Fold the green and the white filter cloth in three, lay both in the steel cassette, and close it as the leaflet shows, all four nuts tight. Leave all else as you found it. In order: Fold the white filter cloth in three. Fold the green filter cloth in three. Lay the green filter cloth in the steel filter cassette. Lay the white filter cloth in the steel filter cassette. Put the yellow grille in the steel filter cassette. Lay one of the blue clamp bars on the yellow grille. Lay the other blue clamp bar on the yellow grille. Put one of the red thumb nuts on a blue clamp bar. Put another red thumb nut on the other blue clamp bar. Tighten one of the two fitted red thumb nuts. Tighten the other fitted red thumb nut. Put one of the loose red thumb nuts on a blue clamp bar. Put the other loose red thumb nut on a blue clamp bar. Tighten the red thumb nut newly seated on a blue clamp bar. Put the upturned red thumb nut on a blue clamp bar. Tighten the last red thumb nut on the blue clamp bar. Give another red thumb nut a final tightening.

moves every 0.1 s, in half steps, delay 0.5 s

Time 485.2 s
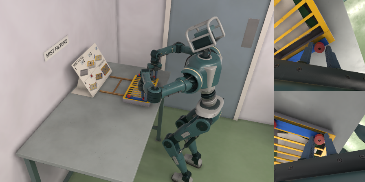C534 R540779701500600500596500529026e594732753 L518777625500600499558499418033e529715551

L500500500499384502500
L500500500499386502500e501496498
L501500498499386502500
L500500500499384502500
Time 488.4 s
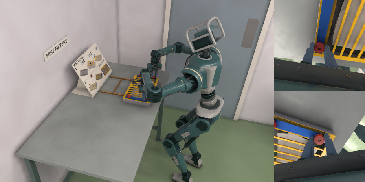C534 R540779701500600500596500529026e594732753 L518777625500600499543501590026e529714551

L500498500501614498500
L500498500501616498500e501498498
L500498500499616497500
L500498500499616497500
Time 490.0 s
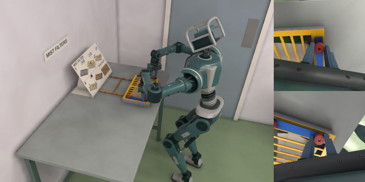C534 R540779701500600500596500529026e594732753 L518777625500600499439499421026e529715551

L500500500500416500500
L502500501500396500500
L502500501500390500500
L500500500499390502500e500496500
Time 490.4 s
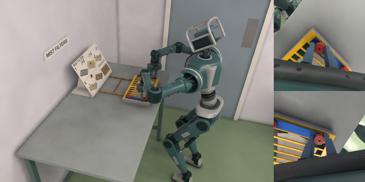C534 R540779701500600500596500529026e594732753 L518777625499600499405499469026e529715551

L500500500499390502500
L500500500500390500500
L501500498500388500500
L501500498499388502500e501496498
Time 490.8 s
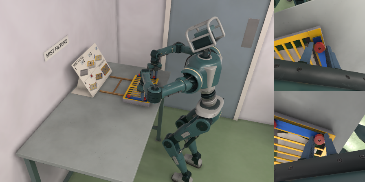C534 R540779701500600500596500529026e594732753 L518777625500600500438500422033e529715551

L500500500499390502500
L500500500499390502500
L500502500499390502500
L500500500499390502500e501496498
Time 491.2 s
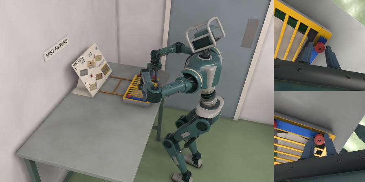C534 R540779701500600500596500529026e594732753 L518777625500600500513499401033e529715551

L500500500501390503500
L500498500501390503500
L500500500499388502500
L500500500500388500500e500494500
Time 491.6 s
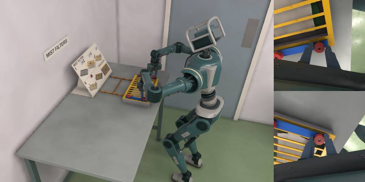C534 R540779701500600500596500529026e594732753 L518777625500600499580499440033e529715551

L500500500500390500500
L500500500499390502500
L500500500499390502500
L500500500499390502500
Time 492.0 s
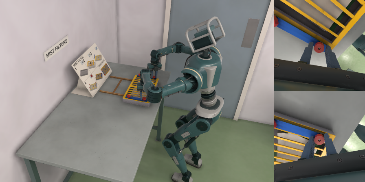C534 R540779701500600500596500529026e594732753 L518776625500600500599500516033e529715551

L501500498499390502500e501494503
L501500498499390502500
L500498500500396500500
L500500500500434500500
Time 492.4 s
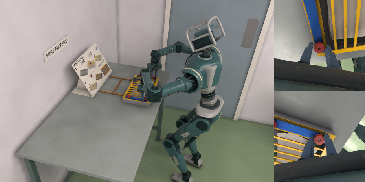C534 R540779701500600500596500529026e594732753 L518777625500600500557500582033e529714551

L500500500500474500500
L500500500
hold
L500500500500508500483
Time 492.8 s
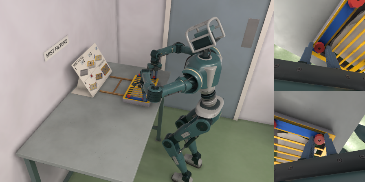C534 R540779701500600500596500529026e594732753 L518776625500600500481500598033e529714551

L500500500500544500500
L500500500500586500500
L500500500501608498500e500496500
L500500500501610498500
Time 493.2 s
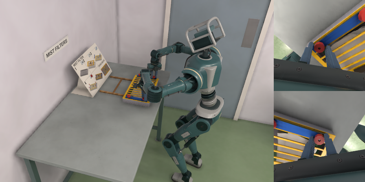C534 R540779701500600500596500529026e594732753 L518777625500600500462500592033e529714551

L500500500501610498500
L500500500501612498500
L500500500501612498500
L500500500501610498500e502498496
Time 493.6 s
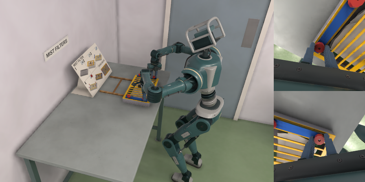C534 R540779701500600500596500529026e594732753 L518777625500600499502501600025e529714551

L500500500502610496500
L500500500502610496500
L500500500502610496500
L500500500501610498500e500496504
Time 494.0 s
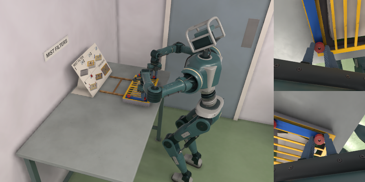C534 R540779701500600500596500529026e594732753 L518777625500600499573501568025e529714551

L500500500499610497500
L500500500499612497500
L500500500499612497500
L500500500499610497500
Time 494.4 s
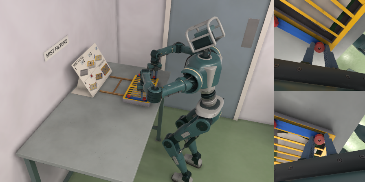C534 R540779701500600500596500529026e594732753 L518777625499600500600501495025e529715551

L500500500499610497500e498494499
L500500500499610497500
L500500500499612497500
L500500500501604498500
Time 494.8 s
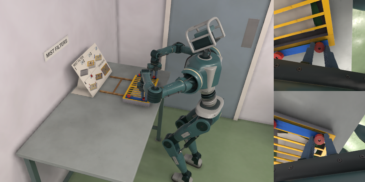C534 R540779701500600500596500529026e594732753 L518777625499600500566500425025e529715551

L500500500500566500500
L500500500500526500500
hold
hold
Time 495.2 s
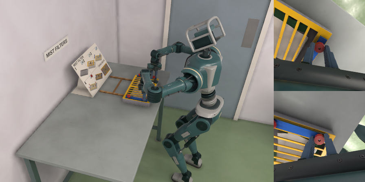C534 R540779701500600500596500529026e594732753 L518777625500600500493500400025e529714551

R500500500500542500500 L500500500500542500500
R500500500500584500500 L500500500501582498500e501496498
R500500500499602502500 L500500500501602498500
R500500500499596502500 L500500500501596498500
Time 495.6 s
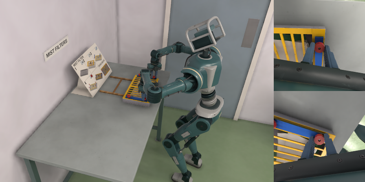C534 R540779701500600500596500529026e594732753 L518777625500600500454500411025e529715551

R500500500499562502500 L500500500501564498500
hold
hold
hold
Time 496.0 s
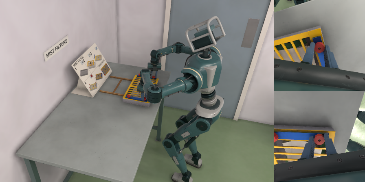C534 R540779701500600500600500491026e594732753 L518777625500600500425499434025e529715551

R500498500500454500510 L500498500500466500510
R500498500500408500507 L500498500500428500508
R500500500500386500500 L500500500500408500500e502492501
R500502500500386500500e499488502 L500500500500412500500
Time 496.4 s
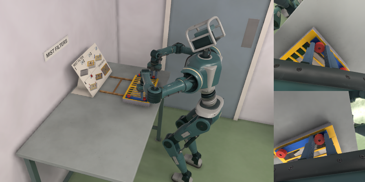C534 R540779701500600500590499456026e594734753 L518777625500600500406500465025e529715551

R500500500500384500500 L500498500499446502500
R500498500500386500500 L502500501500490500467
R500500500501386498500 L502502501500540500500
R498500499501384498500 L500500500501578498500
